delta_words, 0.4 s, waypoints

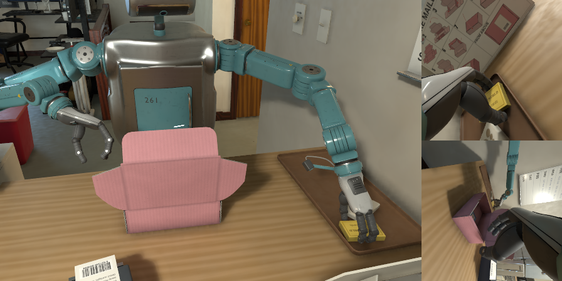R -298 440 731, 20 81 -55, 98 -17 11, 39, tips 15 20 124, 21 74 125, 4 74 125. L 366 571 620, 17 98 4, -22 0 97, 64, tips 15 -7 124, 21 -84 125, 5 -87 126. Base. Camera 593, 1 47 88, 100 -1 0

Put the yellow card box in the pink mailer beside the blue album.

R open 1t500500500i500501500m500500500 L right 1 close 8t500497500i500501501m500505500
